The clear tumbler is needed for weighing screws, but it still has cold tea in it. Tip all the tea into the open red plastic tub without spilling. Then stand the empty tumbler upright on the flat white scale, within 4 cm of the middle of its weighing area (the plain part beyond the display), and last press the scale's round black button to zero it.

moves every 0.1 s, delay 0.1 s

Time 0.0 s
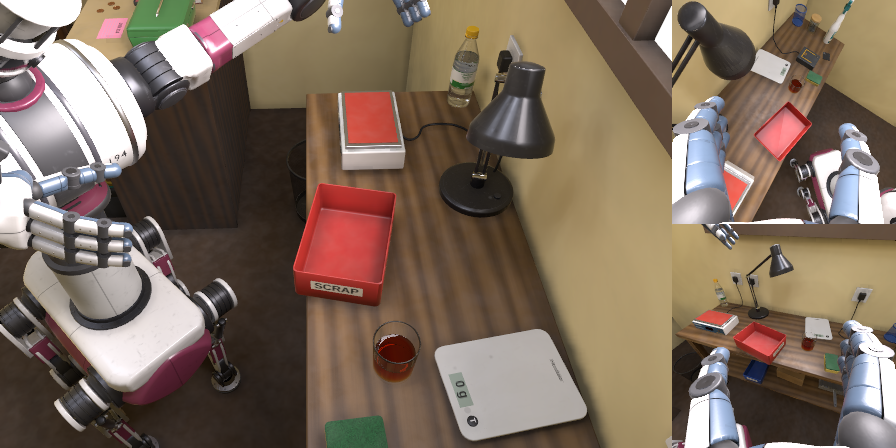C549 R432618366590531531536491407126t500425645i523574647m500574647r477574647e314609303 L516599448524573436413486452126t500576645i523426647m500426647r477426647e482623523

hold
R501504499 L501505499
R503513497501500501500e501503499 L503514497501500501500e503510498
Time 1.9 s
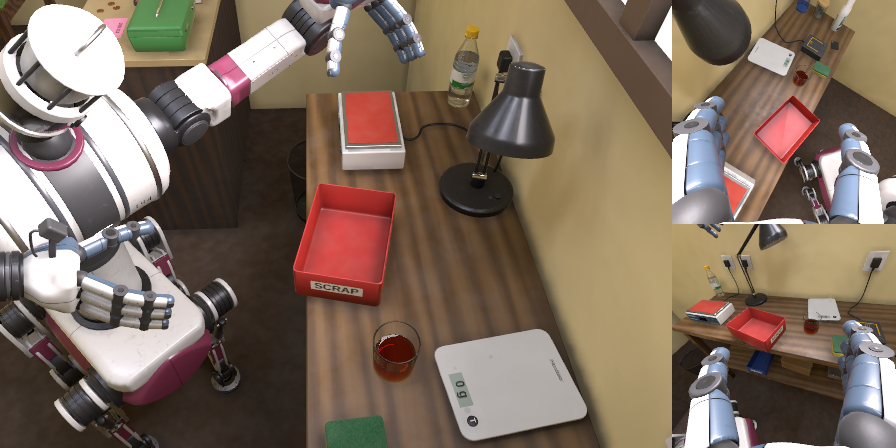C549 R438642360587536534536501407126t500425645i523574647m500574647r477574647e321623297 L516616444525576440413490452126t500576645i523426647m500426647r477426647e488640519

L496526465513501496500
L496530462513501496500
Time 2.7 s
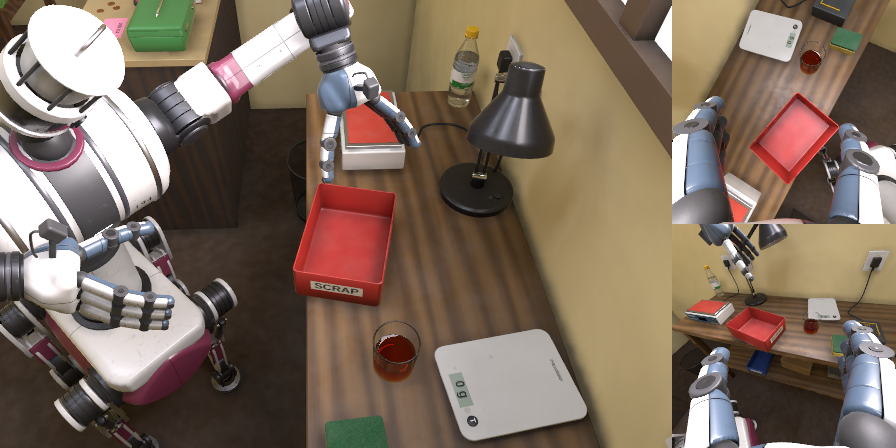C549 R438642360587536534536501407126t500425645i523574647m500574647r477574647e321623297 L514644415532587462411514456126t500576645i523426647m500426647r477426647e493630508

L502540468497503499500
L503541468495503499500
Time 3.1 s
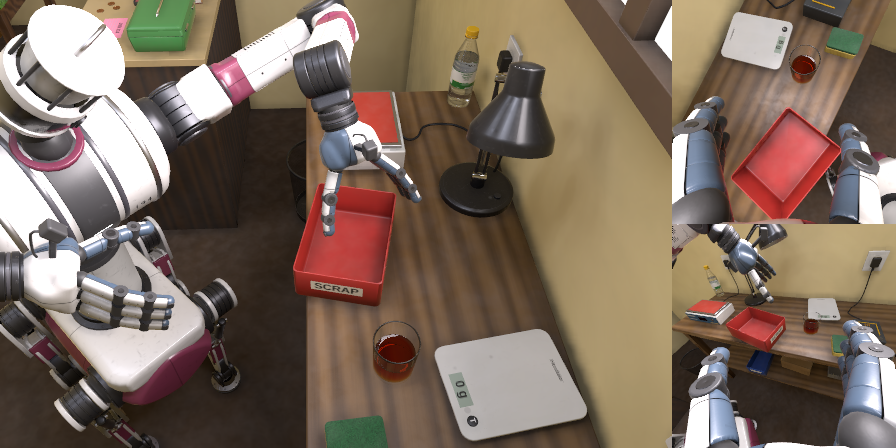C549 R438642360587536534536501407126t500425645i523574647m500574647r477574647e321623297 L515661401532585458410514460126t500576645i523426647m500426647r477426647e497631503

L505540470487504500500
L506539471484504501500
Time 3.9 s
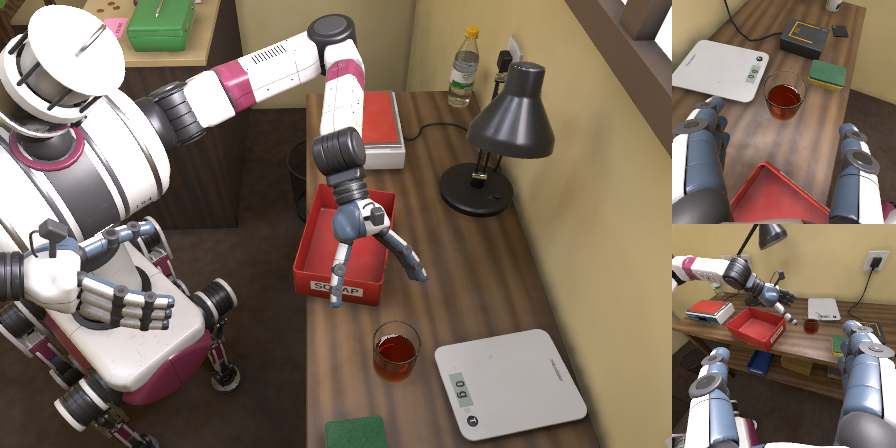C549 R438642360587536534536501407126t500425645i523574647m500574647r477574647e321623297 L518685382527566430407500464126t500576645i523426647m500426647r477426647e500643502

hold
hold
L502502497t500491500i500509500m500509500r500509500
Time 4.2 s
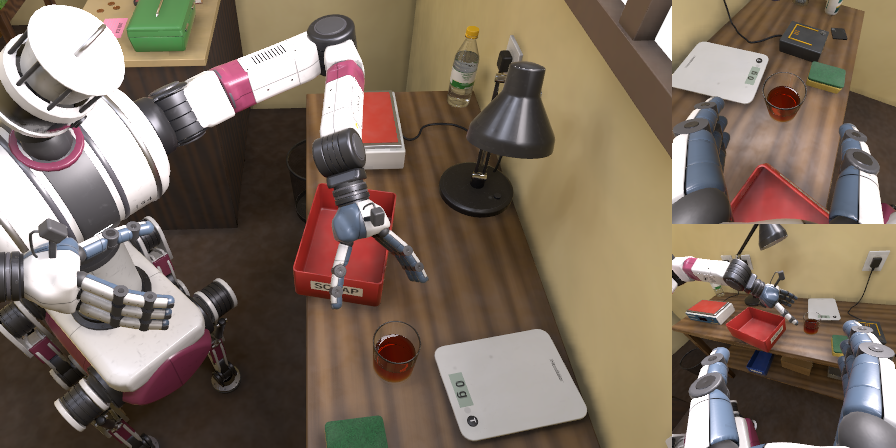C549 R438642360587536534536501407126t500425645i523574647m500574647r477574647e321623297 L518684382527565429407500464126t500576645i523426647m500426647r477426647e500643503

L503505493t500488500i500512500m500512500r500512500
L505510489t500489500i500511500m500511500r500511500
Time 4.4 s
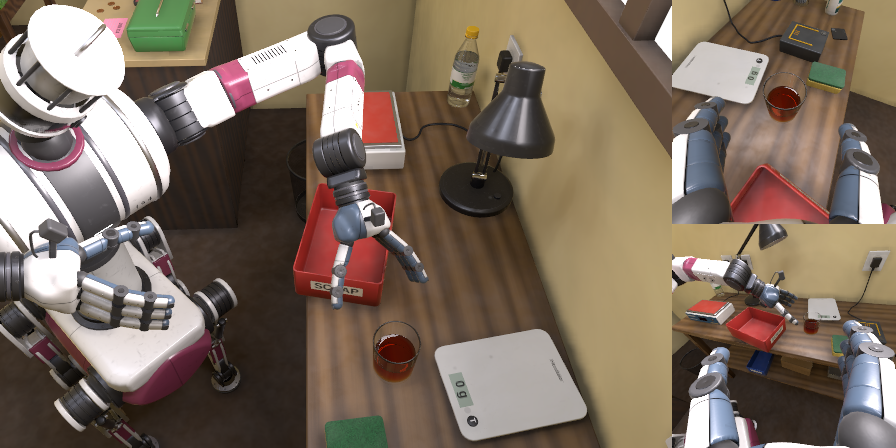C549 R438642360587536534536501407126t500425645i523574647m500574647r477574647e321623297 L518685381527565429407500464126t500573645i523429647m500429647r477429647e500643502

L506513485t500491499i500511499m500511499r500511499
L508516481t500493500i500509500m500509500r500509500
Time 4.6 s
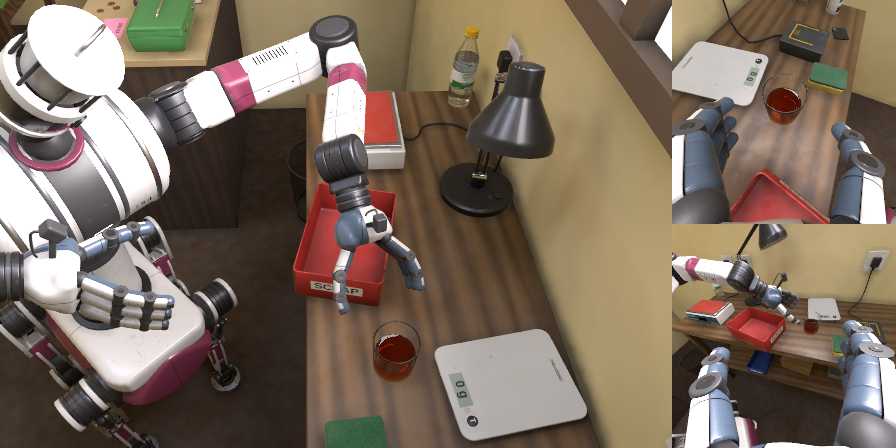C549 R438642360587536534536501407126t500425645i523574647m500574647r477574647e321623297 L519687379527565429407500464110t500565645i523438647m500438647r477438647e501643500

L508519478t500494500i500504500m500504500r500504500
L509521478t500495500
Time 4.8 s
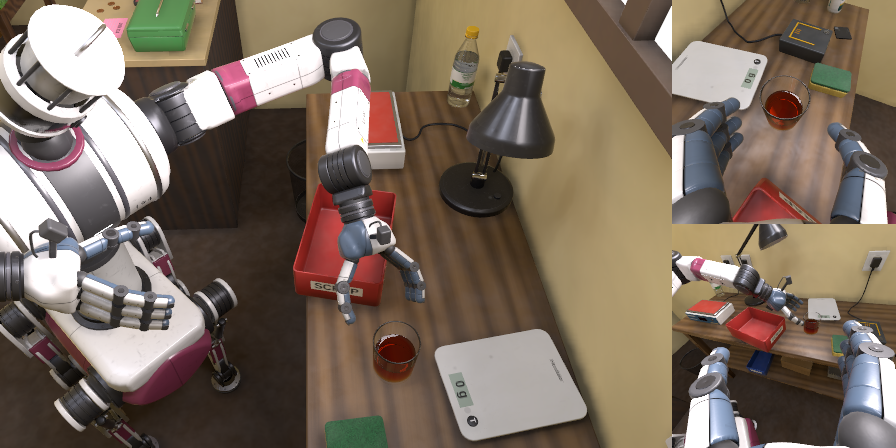C549 R438642360587536534536501407126t500425645i523574647m500574647r477574647e321623297 L521690375527565429407500464099t500561645i523444647m500444647r477444647e503642495

L509520479t500498501i500505500m500505500r500505500
L507518481t500501499i500502500m500502500r500502500
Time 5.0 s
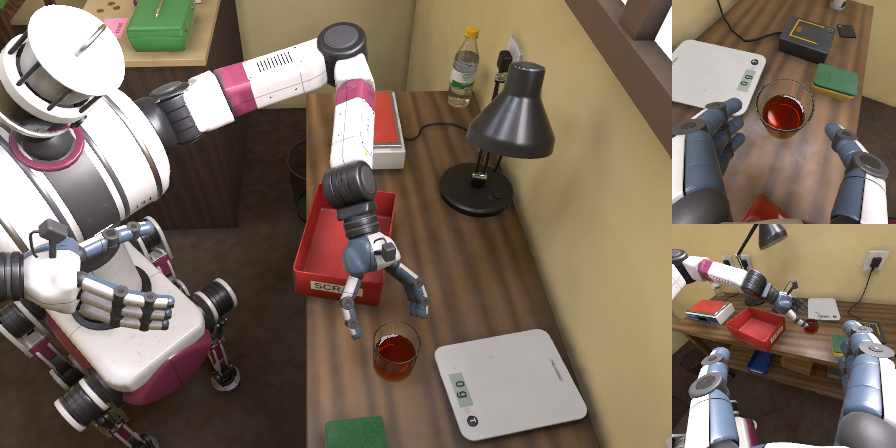C549 R438642360587536534536501407126t500425645i523574647m500574647r477574647e321623297 L523694370527565429407500464095t500558646i523445647m500445647r477445647e505642490

L506514484t500499500
L505510489t500487500i500506500m500506500r500506500
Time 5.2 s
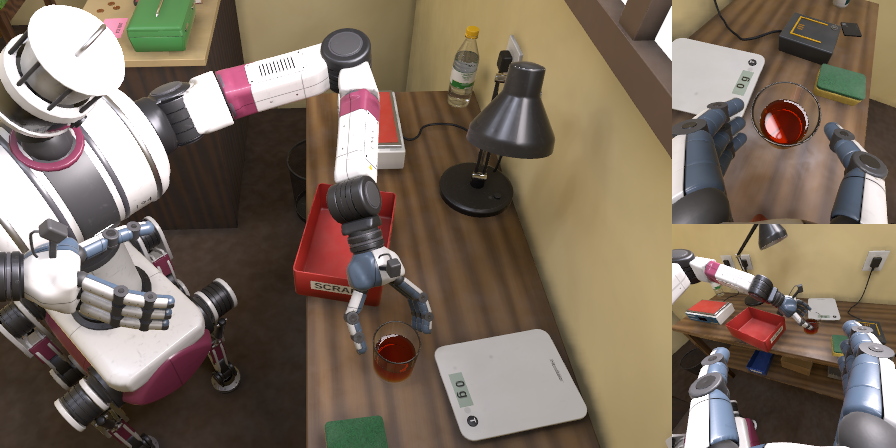C549 R438642360587536534536501407126t500425645i523574647m500574647r477574647e321623297 L524698366527565429407500464092t500558646i523448647m500448647r477448647e507643485

L503507493t500497500i500499500m500499500r500499500
Lt500495500i500502500m500502500r500502500
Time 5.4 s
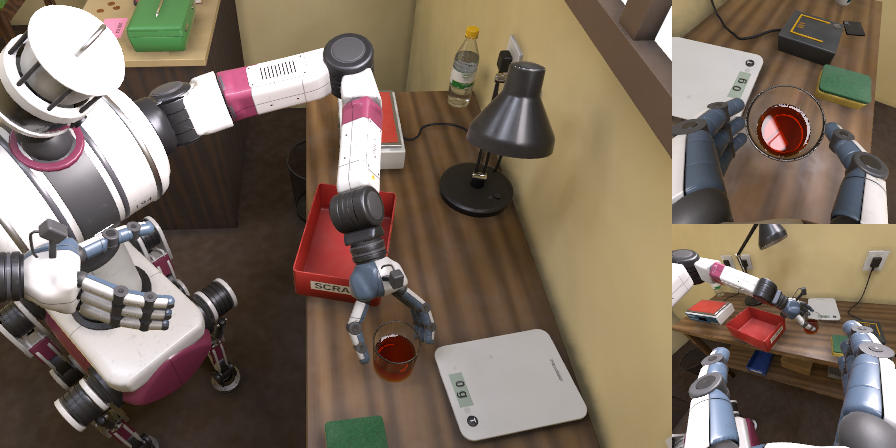C549 R438642360587536534536501407126t500425645i523574647m500574647r477574647e321623297 L526701363527565429407500464089t500555646i523448647m500448647r477448647e508643482

L500501499t500503499i500497500m500497500r500497500
hold
